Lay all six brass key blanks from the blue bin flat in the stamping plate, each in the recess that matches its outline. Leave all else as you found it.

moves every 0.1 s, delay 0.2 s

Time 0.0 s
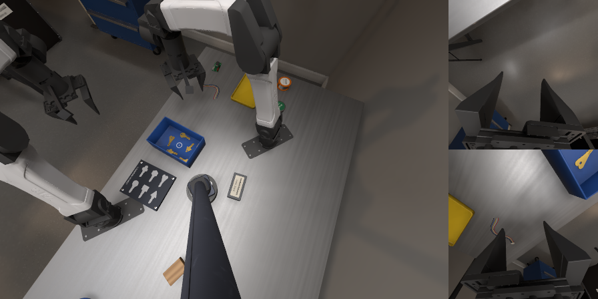C569 R466633351502600498411501454075 L379633325501600498411500454075

hold
R500500497499497499500 L494500498500498500500
R499500493499493497500 L483500495500494500500
R494500487499486498500 L461500484500485500500
R488501479499477500460 L435500469500475500500
R486501473500470501460 L420500451500467500500
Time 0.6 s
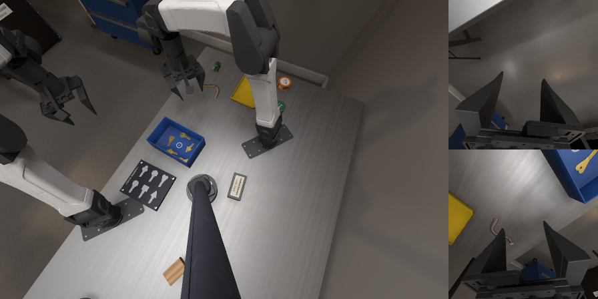C569 R466633349504600498414502449075 L375633324501600498414500449075

R486500468500466501460 L416499438500463500500
R487499466499465500500 L425499426500462499500
R488499465499465500500 L434500415501462499500
R488500466499465500500 L447500406500462499500
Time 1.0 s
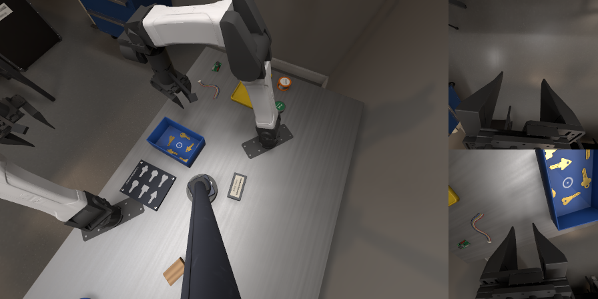C569 R461633338504600498442501419023 L344633304501600499445500417075

R488500466499465500500 L462499400500462498500
R488500467499465501500 L476499394500462498500
R488501467499465501500 L487500390500462499500
R489501468499466500500 L501501395501463498500
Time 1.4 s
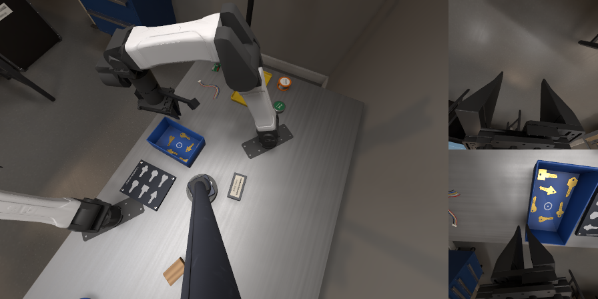C569 R456633325503600499486499401012 L324632266501600500494500400075

R489501468498468500500 L514500403501465498500
R491500472498473500500 L520499421501471499500
R492500478498479500500 L522498440501477499500
R494500485499486500500 L519499462501484498500
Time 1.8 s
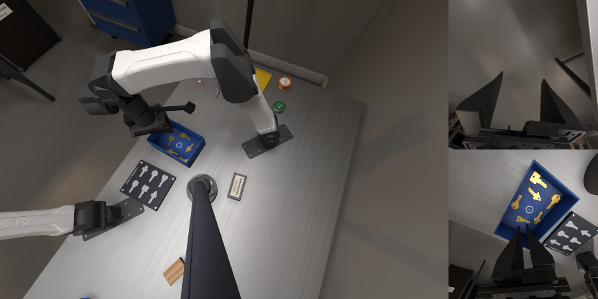C569 R452633312503600498530498405012 L325632225500600501542500409075

R497501491499492500500 L512500479501491499500
R499501495 L506501491500496500500
R500501498500498499500
hold
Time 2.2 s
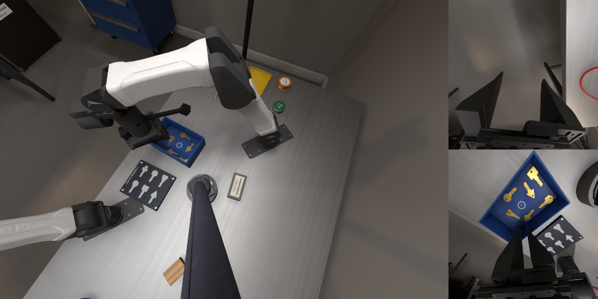C569 R450633307502600498546497411012 L330632211500600501558501419075

R500501498 L501499500
R500501498499499500488
R499500502498496500500
R497500506497490501500
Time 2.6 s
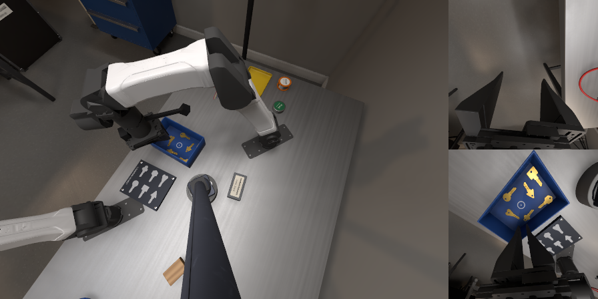C569 R450633307502600498547497412011 L331632211501600501559500419075

R495501510494477503500
R493504515491462504500
R492510516489456504500
R492517514490458503500
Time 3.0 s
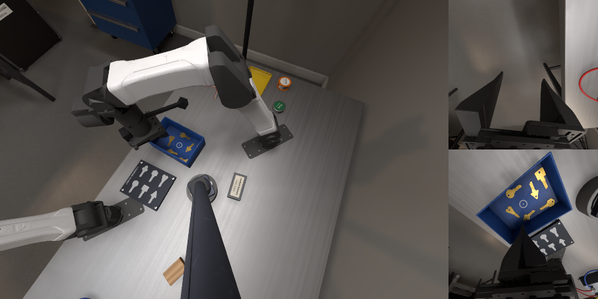C569 R448634310502600492565493424000 L331632211501600501559500419075

R494520510492467502500
R496518506495478501500
R498514504497489500500
R500511503
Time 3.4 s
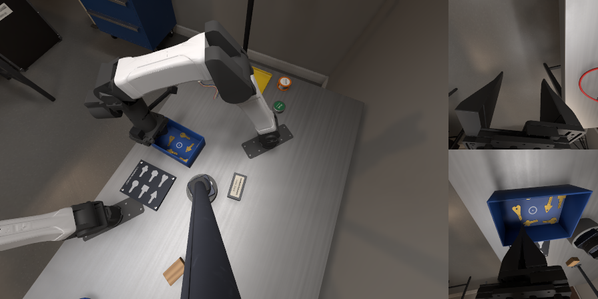C569 R445640315505598482594489468000 L331632211501600501559500419075

hold
hold
hold
R501510500498500499500
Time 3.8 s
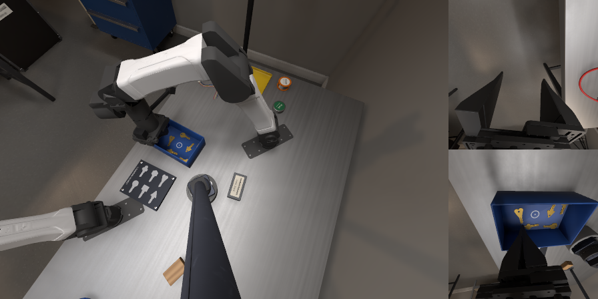C569 R445643316506598481596489474000 L331632211501600501559500419075

R501517500496500500500
R501524499494500501500
R500528499493500501500
R500526499493500502500
R500521500494500502500
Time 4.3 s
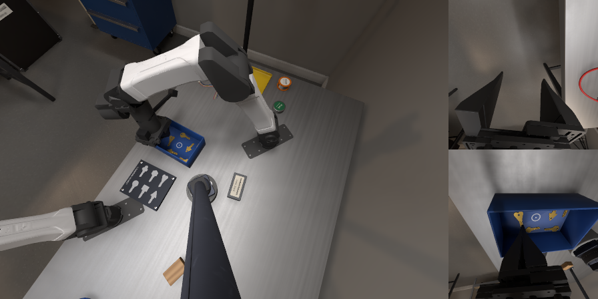C569 R445648316505597477596488474000 L331632211501600501559500419075

R501514500
R502508501
R508508505501503497500
R515509509502506494500
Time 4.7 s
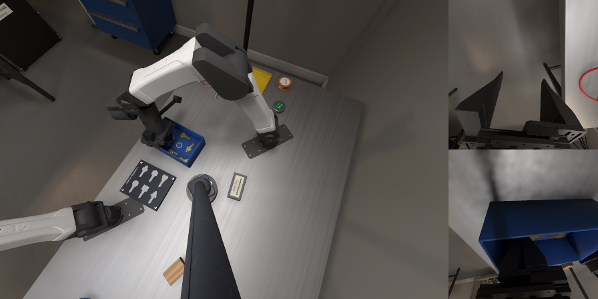C569 R445655315504595470596488475000 L331632211501600501559500419075

R515509511502509495500
R512509511502510497500
R510509509501508496500
R509508506501505496500
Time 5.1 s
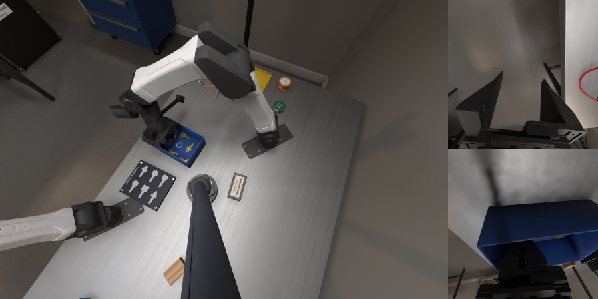C569 R447655317502595470595488470000 L331632211501600501559500419075

R504503501500502498500
R500497496500500501515
R499492495505500500500
R500488495511500499500
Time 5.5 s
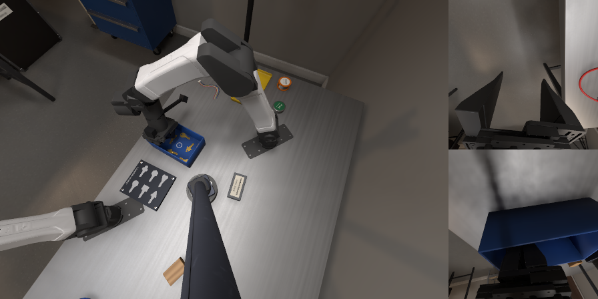C569 R447655317500595470592489463000 L331632211501600501559500419075

R497487491517499499500
R494487489519498500500
R495490491516498500500
R497495496510499500500
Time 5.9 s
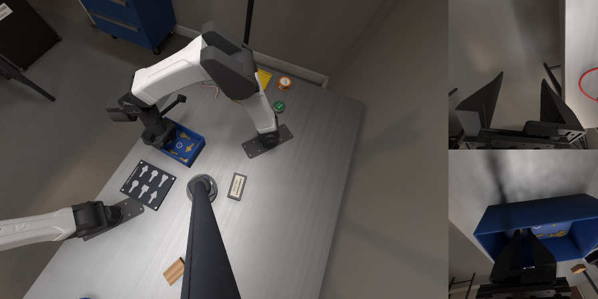C569 R447652315501598482592492462015 L331632211501600501559500419075

hold
hold
hold
R499500501495500501500
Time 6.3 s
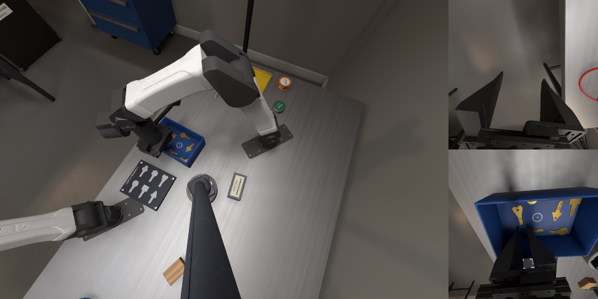C569 R446649313500600497593499463015 L331632211501600501559500419075

R498500502490500504500
R497500501483499507500
R497501502480499509500
R497506503482500509500
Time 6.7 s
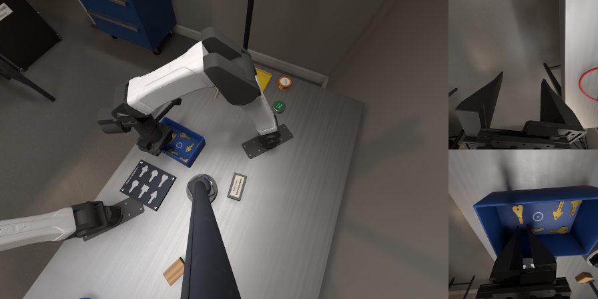C569 R445649313497599488593498464015 L331632211501600501559500419075

R498512502487500507500
R499516500492499503500
R500515500
R500511500
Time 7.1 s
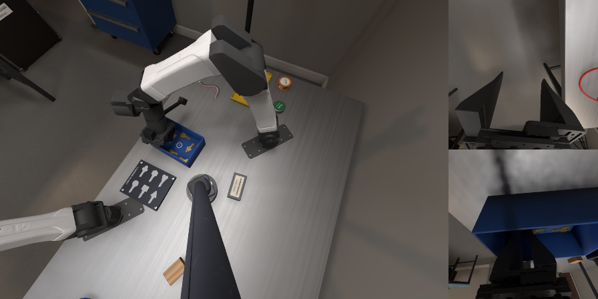C569 R444653314488594467593499464015 L331632211501600501559500419075

R501508501499500500485
hold
R503507500
hold
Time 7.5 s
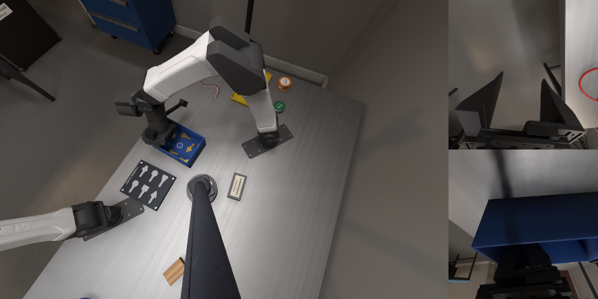C569 R443655314487593464594500465005 L331632211501600501559500419075

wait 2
R503494500
R504481500
R502466501
R498454498
R495450492499500502500
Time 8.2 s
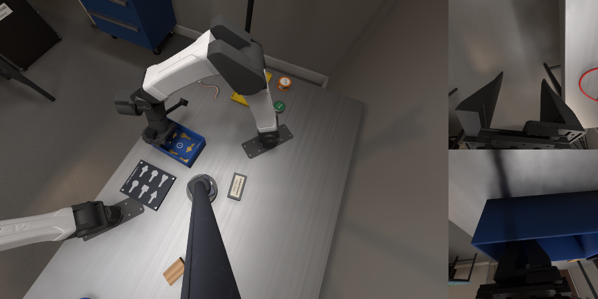C569 R445653314489593464594498465005 L331632211501600501559500419075

R496454479497501501500
R495469453494502501500
R494486430491504501500
R495506420489504500500
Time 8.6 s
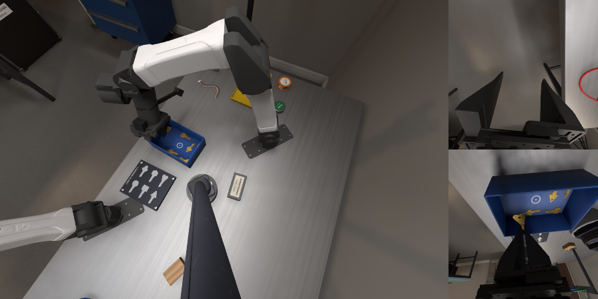C569 R444636310488592463594498465005 L331632211501600501559500419075

R497520425489505499500
R500533442492504499500
R501537460495502499500
R502533477
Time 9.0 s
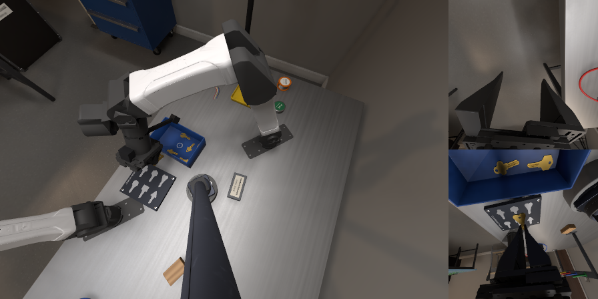C569 R441636282485586452591494460005 L331632211501600501559500419075

R501526490499500499500
R501517496
R501510498
hold
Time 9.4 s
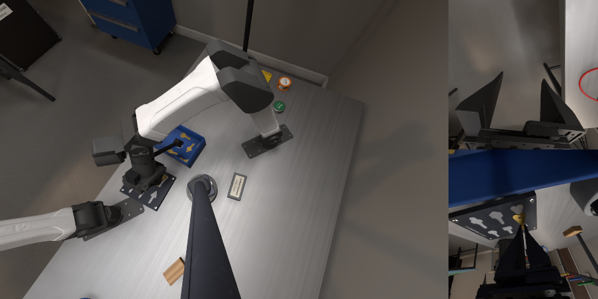C569 R441648271484584449591492458005 L331632211501600501559500419075

hold
hold
R500503499500502500500
R499504499500504500500
R500507500
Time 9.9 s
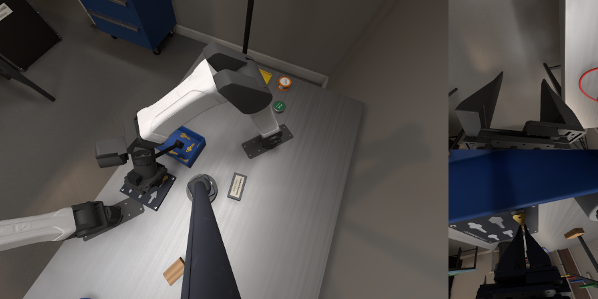C569 R441650271484584449591492458005 L331632211501600501559500419075

R501509501501501499500
R503511506503501498500
R503513512505502498500
R500513514506502499500
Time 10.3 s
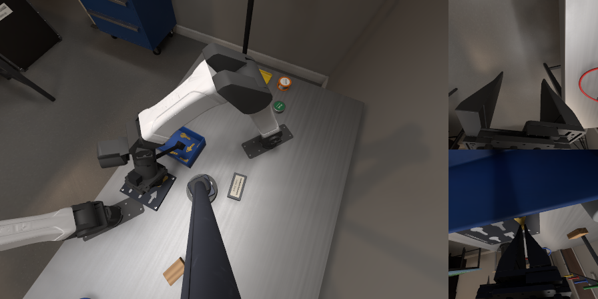C569 R441651272482585450589492455005 L331632211501600501559500419075

R498513516506502500500
R504514519507503497500
R511516521509504494500
R513517518510503494500
R513517514512501494500
R513517512515501495500
R513517513517501495510
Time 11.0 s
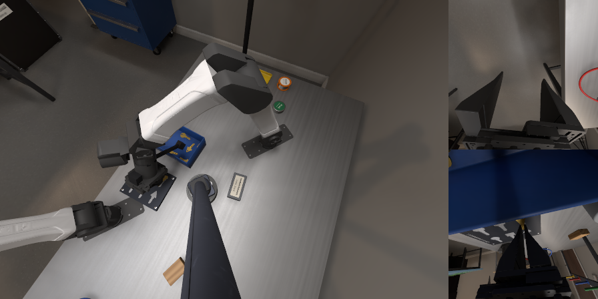C569 R441651273481585451589493454005 L331632211501600501559500419075

R513516514514501495505
hold
hold
R511513510
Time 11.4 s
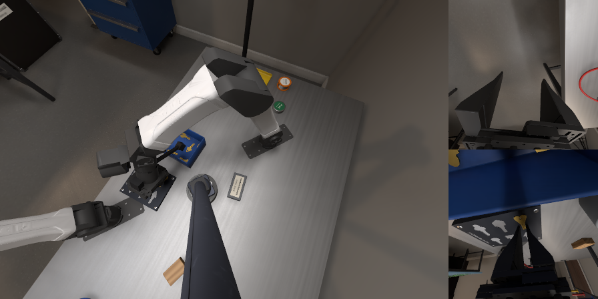C569 R441652273480590461589500454010 L331632211501600501559500419075

R509508502503501497500
R507503497499500499500
R504503497
R500504499500499499500
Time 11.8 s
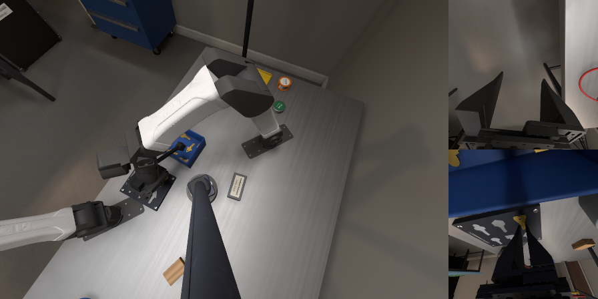C569 R441652272480590461589501454010 L331632211501600501559500419075

R496503501
R495503501500499499504
R498502499
R503500497
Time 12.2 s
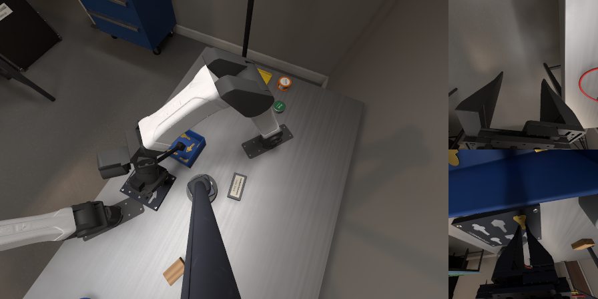C569 R441652273480590461589500455011 L331632211501600501559500419075

hold
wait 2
R503492500500501500500
R504482501500503499500
R506471506502510499500
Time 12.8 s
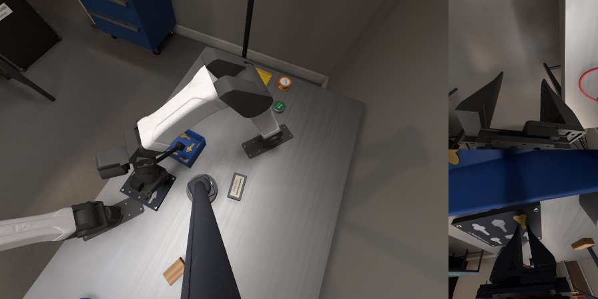C569 R441652272480590461589500455014 L331632211501600501559500419075

R508465512504520499485
R513466524506536497500
R518473532507548495500
R522483536507554493500
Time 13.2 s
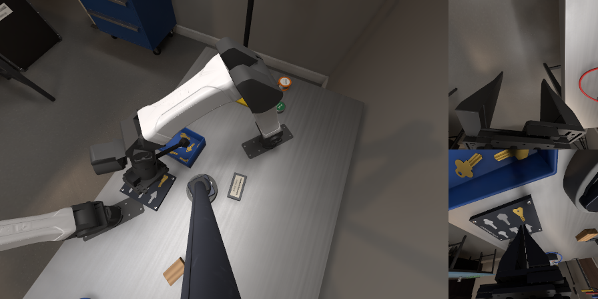C569 R444642276476592469578500438000 L331632211501600501559500419075

R524492538506557492500
R525498539505558490500
R524502538504557489500
R523509536502556489500
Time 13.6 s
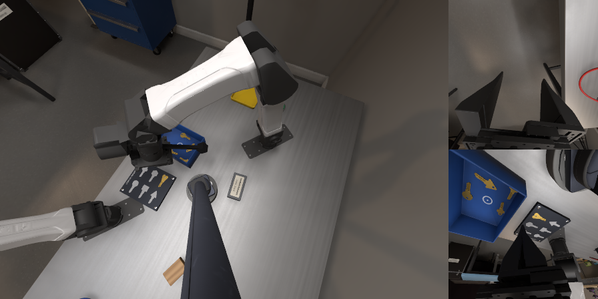C569 R453636290473596498516502401000 L331632211501600501559500419075

R522517534500553489500
R518524528498545491500
R512528521497536493500
R508527513497524496500
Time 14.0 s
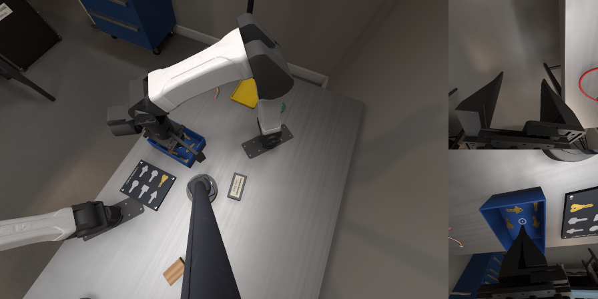C569 R461641304493599512445506416000 L331632211501600501559500419075

R505523508498514497500
R504515504499507498500
R502509502
R501505501
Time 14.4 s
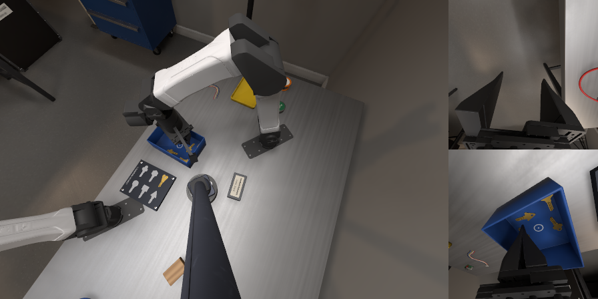C569 R463650309501599510424507436000 L331632211501600501559500419075

hold
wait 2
R501506499503500499500
R501510498507499499500
R501513498509500499500
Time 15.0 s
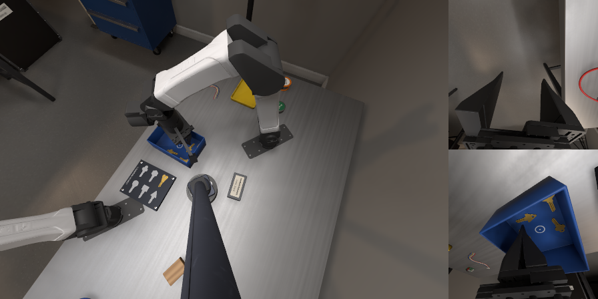C569 R464651309501599511423508437000 L331632211501600501559500419075

R501513498508500500500
R501510499
R499506499502499500500
R492505495499495502500
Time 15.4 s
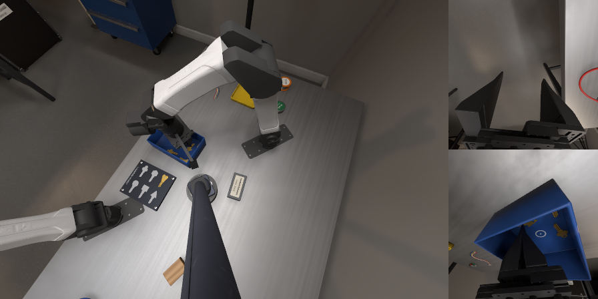C569 R464655308502598520423514438000 L331632211501600501559500419075

R483505491497488504500
R477505490496481505500
R474505489496476506500
R475505489496474506500
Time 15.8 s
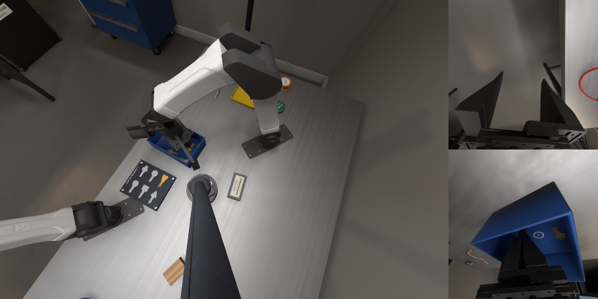C569 R462655307499598520428514432000 L331632211501600501559500419075

R478505490496476506500
R482505492497483505500
R487505494498490504500
R493500498499496502500
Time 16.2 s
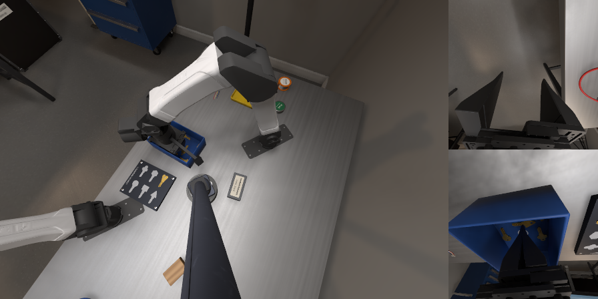C569 R457655305490598515454508411000 L331632211501600501559500419075

R499495502500500500528
R501494501499506498500
R500495500497514498500
R499494501495529498500
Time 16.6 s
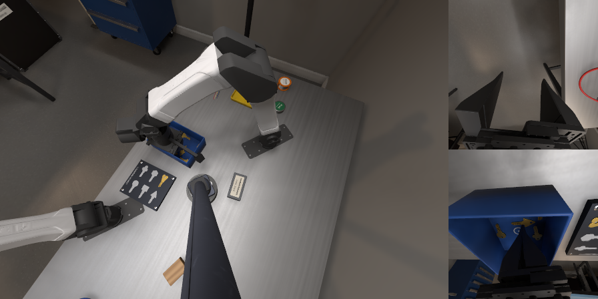C569 R455654305488598514461508408000 L331632211501600501559500419075

R501492502494543497500
R502490502493552497500
R502489502492556498500
R501489502492555501500
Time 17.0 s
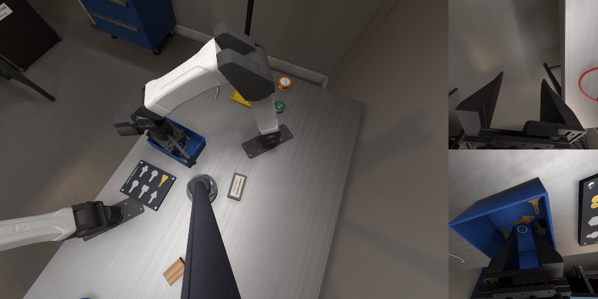C569 R456652306496599511432505427028 L331632211501600501559500419075

R500490502493550503500
R502493501494541502500
R502496501495531502500
R502499501497519501500
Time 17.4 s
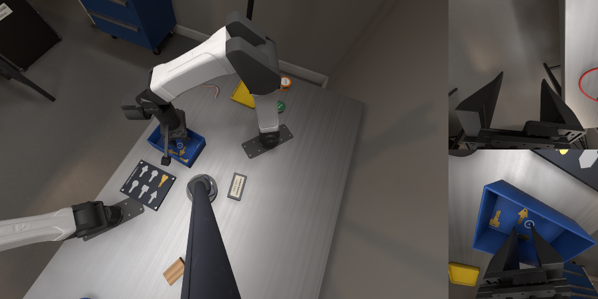C569 R456648306501600501400501491028 L331632211501600501559500419075

R501499500499510501500
hold
R500499501499502501500
hold
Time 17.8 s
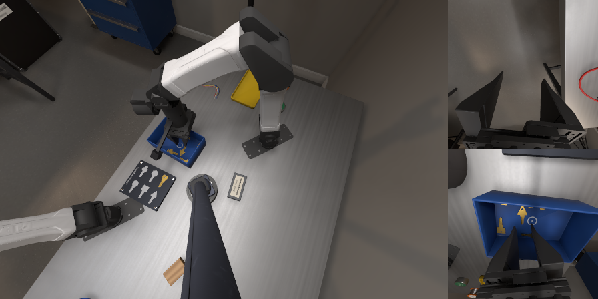C569 R457648306499600497402500521028 L331632211501600501559500419075

hold
R499500497505498501472
R498503494510496502500
R497510493515494504500
